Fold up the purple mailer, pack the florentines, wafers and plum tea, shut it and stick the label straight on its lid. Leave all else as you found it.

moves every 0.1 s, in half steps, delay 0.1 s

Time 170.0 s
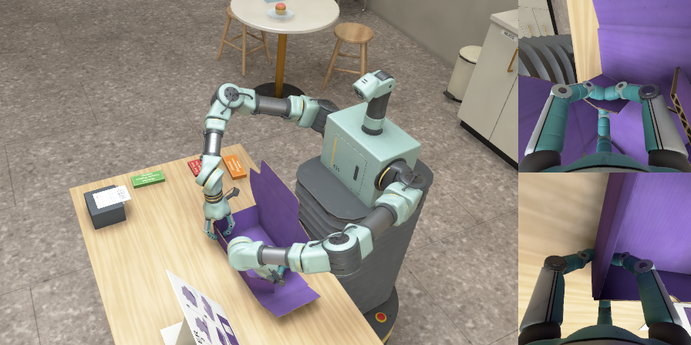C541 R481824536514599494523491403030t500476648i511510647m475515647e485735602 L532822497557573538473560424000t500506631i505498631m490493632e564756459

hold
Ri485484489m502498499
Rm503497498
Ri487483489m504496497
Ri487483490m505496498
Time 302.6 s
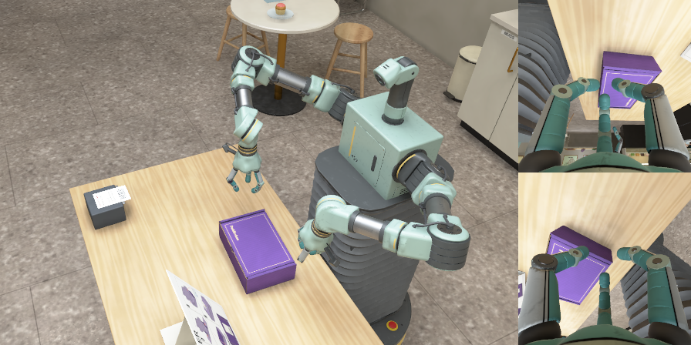C541 R502791557500600500593500537053t500464647i529516646m471517646e502714626 L545786484485595528446516418012t500518645i511493644m489494644e615718434

Lt500482492i481511487m518510488
Lt500499500i500501500m500500501
Lt500506504i509494505m492495505
hold
Lt500504502i506496503 B500499503
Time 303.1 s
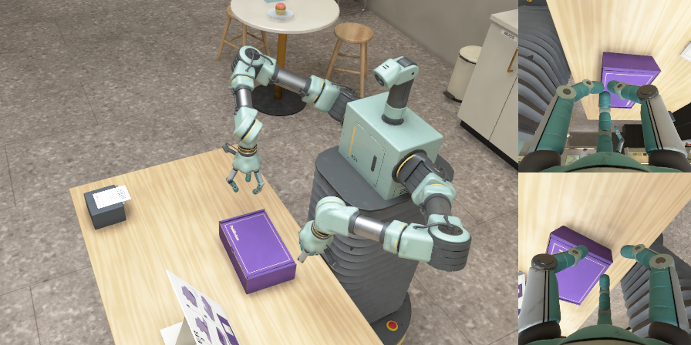C541 R502791558500600500593500537055t500464647i531517647m469518646e502714626 L545786484486595528445516418013t500516646i512493645m488493646e615718434

R501498502 B499496512
B499492527
B498488542
B498484554
B497481564
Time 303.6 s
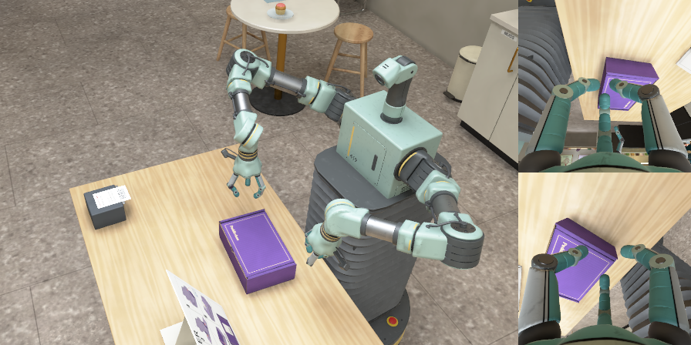C541 R503791548500600500588500548055t500464647i531517647m469518646e495714618 L555786480482595526456516412017t500517647i515492646m486492647e628718439

B497478573
B497477579
B497476581
B497477581
B497477577
